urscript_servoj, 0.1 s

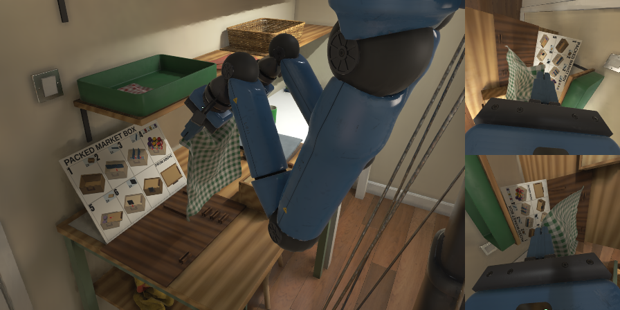R joints -10 7 139 -6 -108 -84, 502 -163 435, 63 0 -78, -78 0 -63, 2. L joints -31 12 132 -20 -108 -71, 502 50 434, 63 -1 -78, 78 0 63, 2. Torso joints 836. Base. Camera 0 681 815, 45 -75 -48, -86 -52 0
servoj([-0.1688, 0.1173, 2.4344, -0.1116, -1.8776, -1.4728]) # right
rq_move(250) # right
servoj([-0.5417, 0.2086, 2.2989, -0.3460, -1.8813, -1.2446]) # left
rq_move(250) # left
set_torso([0.836])
set_base([0.000, 0.000, 0.0000])

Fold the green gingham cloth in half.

servoj([-0.1580, 0.1148, 2.4360, -0.1019, -1.8751, -1.4764]) # right
rq_move(255) # right
servoj([-0.5499, 0.2121, 2.2941, -0.3536, -1.8820, -1.2423]) # left
rq_move(253) # left
set_base([-0.003, 0.021, -0.0021])
